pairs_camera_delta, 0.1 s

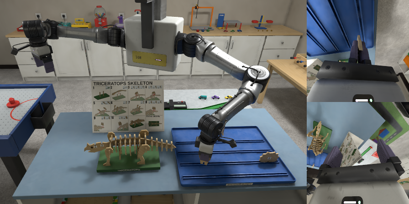R -516 -169 999, 0 85 53, -73 -37 58, 94. L 223 239 913, 0 84 54, -35 51 -79, 6. Base. Camera 813, 0 -84 -53

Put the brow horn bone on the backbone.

R: position x=+0 y=+0 z=+0 | L: position x=-50 y=+1 z=-18 rotation rx=+0.0 ry=+5.9 rz=+3.7 grip=-6 | base forward=+0 left=+0 turn_left=+0.0
